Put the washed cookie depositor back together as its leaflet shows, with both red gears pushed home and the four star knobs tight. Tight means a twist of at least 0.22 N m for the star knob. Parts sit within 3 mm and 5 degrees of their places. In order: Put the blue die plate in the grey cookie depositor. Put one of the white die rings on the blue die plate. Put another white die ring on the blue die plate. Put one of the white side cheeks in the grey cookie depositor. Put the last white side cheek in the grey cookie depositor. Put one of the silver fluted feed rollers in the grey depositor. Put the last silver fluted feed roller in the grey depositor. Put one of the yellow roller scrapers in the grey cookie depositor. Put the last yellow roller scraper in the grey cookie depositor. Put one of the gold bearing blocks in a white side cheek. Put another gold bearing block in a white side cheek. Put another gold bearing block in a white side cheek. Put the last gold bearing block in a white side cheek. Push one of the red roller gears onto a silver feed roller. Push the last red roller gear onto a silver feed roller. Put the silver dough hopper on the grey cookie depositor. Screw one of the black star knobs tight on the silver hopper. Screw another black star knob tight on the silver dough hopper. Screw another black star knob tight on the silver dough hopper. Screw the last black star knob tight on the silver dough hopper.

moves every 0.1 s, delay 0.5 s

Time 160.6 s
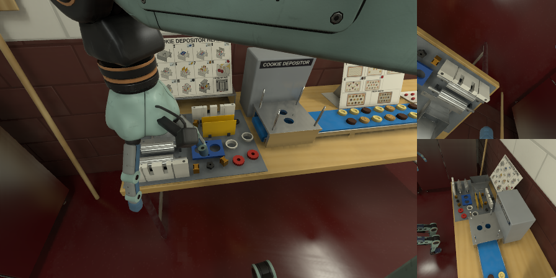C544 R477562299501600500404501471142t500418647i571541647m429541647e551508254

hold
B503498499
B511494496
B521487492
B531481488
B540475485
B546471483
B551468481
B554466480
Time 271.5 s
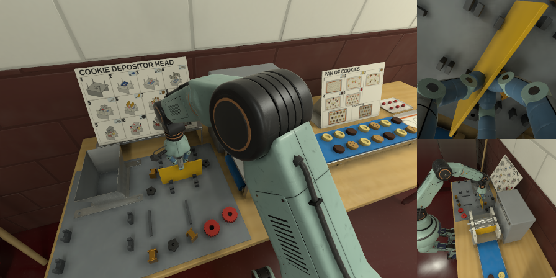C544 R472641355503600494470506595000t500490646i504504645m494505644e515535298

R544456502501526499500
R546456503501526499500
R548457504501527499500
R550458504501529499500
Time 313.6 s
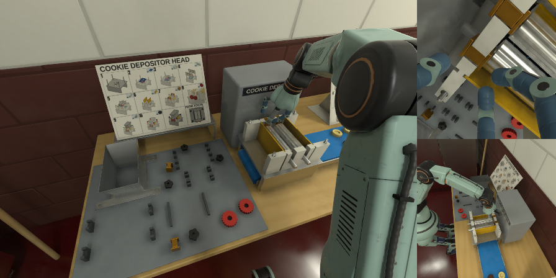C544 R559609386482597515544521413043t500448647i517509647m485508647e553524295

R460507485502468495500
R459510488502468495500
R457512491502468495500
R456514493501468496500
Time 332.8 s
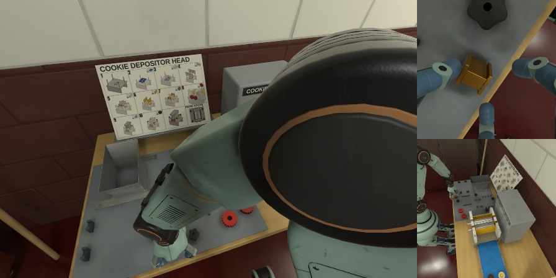C544 R475653286501600500525499403058t500462647i532519647m468518647e519518271

Ri496497500m505497500
Ri496497500m505497500
Ri495497500m505497500
Ri495497500m505497500
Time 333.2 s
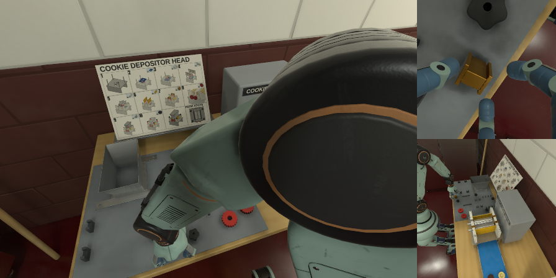C544 R475653286501600500525499403051t500461647i527516647m474515647e519518271

Ri495497500m505497500
Ri495497500m505497500
Ri495497500m505497500
Ri495497500m505497500
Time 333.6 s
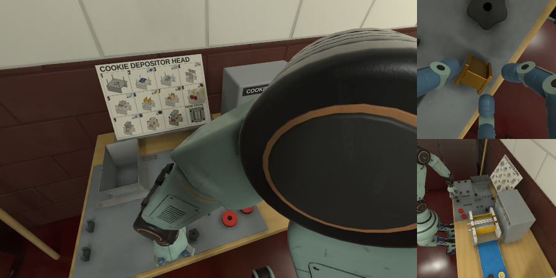C544 R475653286501600500525499403043t500461647i522513647m480512647e519518271

Ri495497500m506497500
Ri495497500m506497500
Ri495497500m506496499
Ri495497500m506496499
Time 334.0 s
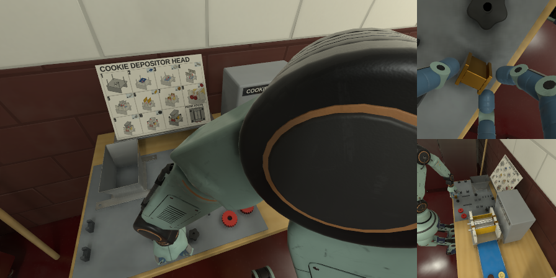C544 R475653286501600500525499403034t500461647i516509647m485508647e519518271

Ri495497500m503498499
Rt500501499i496498499
Rt500505499i495497497m505496497
Rt500509498i491495494m510494494
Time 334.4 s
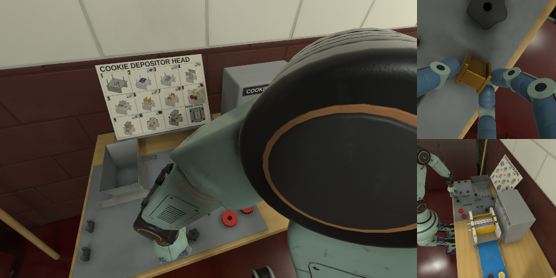C544 R475653286501600500525499403025t500461647i511506647m491506648e519518271

Rt500511498i489494492m512493492
Rm512493492
Ri489494493m512493492
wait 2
R500485500
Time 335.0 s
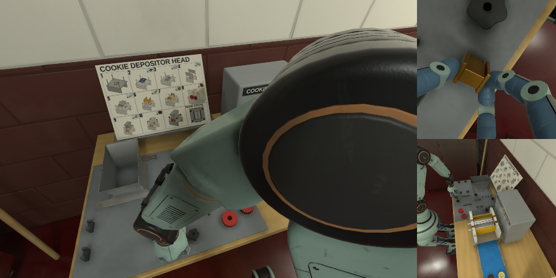C544 R475653286501600500525499403019t500462647i507504647m494503647e519518271

R500472500500501500500
R503471501500506500500
R507476504500513500500
R517478511500521500500
R528476517500529500500
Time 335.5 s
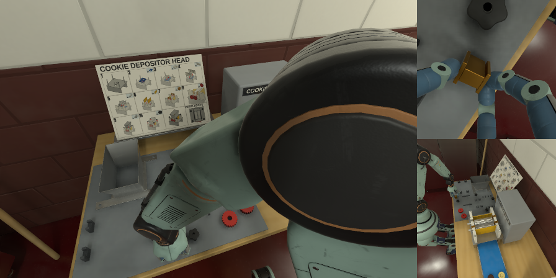C544 R475653286501600500525499403018t500462647i506503646m495503647e519518271

R537473521500533500500
R541471524500535499500
R541472524500535499500
R542472525501535499500
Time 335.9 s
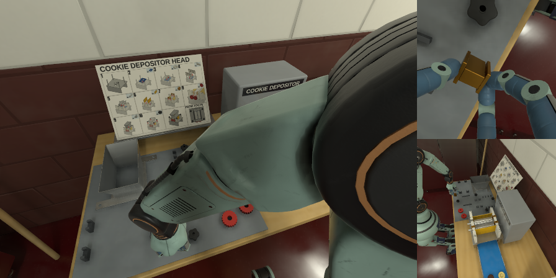C544 R476642287501600500515500401018t500462647i506503646m495503647e529513266

R542473525501535498500
R542474526500535498500
R541476526500535499500
R542477528501535499500
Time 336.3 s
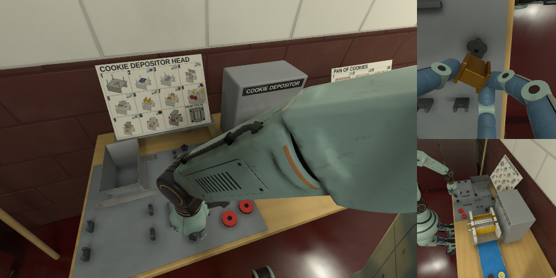C544 R490631295500600499469499405018t500462647i506503646m495503647e543509259

R542478528501535498500
R542479529500535498500
R541482529500535499500
R540484530501535499500
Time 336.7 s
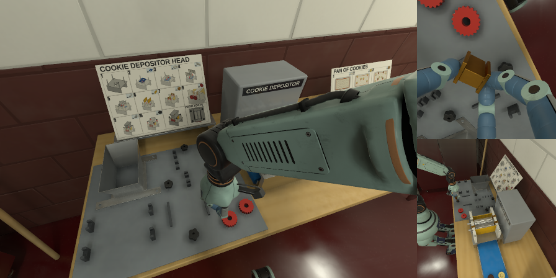C544 R508619306501600499425500433018t500462647i507503646m495503647e551508249

R541485531501535498500
R541486532500535498500
R541488533500535499500
R540491534501534499500
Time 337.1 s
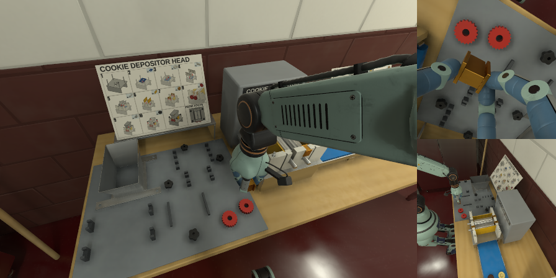C544 R526610318501600499402500481018t500462647i507503646m495503647e549507245

R540493534501535498500
R539495534501535498500
R535498533501533499500
R529501529500529499500
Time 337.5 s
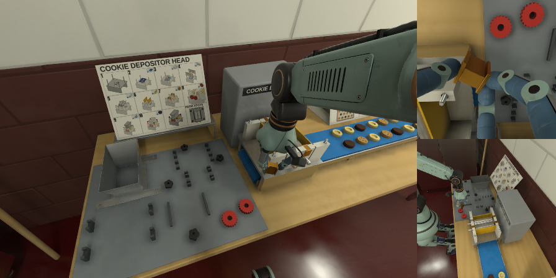C544 R544603331501600499406501533018t500462647i507503646m495503647e546508251

R521503521500524499500
R513505513501519499500
R506509506501511499500
R502512501
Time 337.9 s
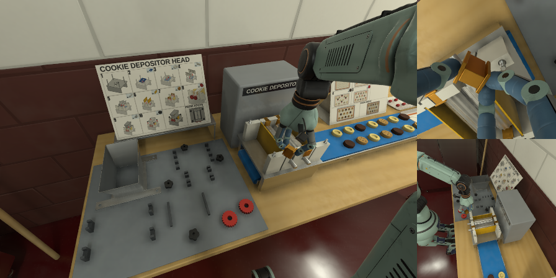C544 R561599345501600499435502576018t500462647i507503646m495503647e546510264

R500509500
hold
hold
hold
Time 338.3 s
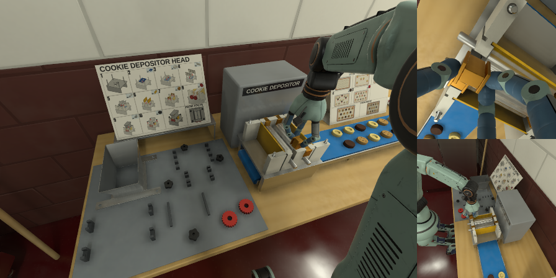C544 R570601355501600498467502595018t500462647i507503646m495503647e549514275

R500501501500501500500
R500503501499502500500
R500504501
R500503501
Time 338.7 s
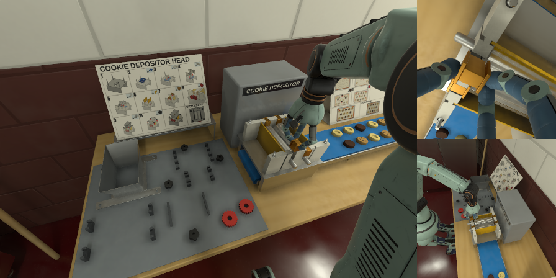C544 R571604355502600499471502596018t500462647i507503646m495503647e550514276

R500503500
R500503500
R500503500
R500504500
R500504499
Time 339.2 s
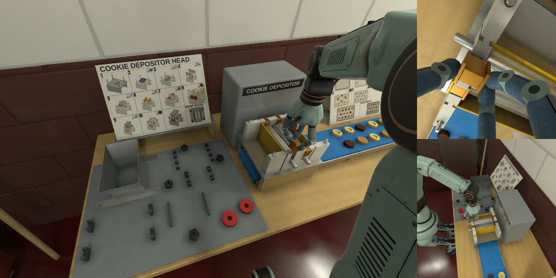C544 R571605356502600498472503596018t500462647i507503646m495503647e550515277

R500504499
R500504500
R500504500
R500502500
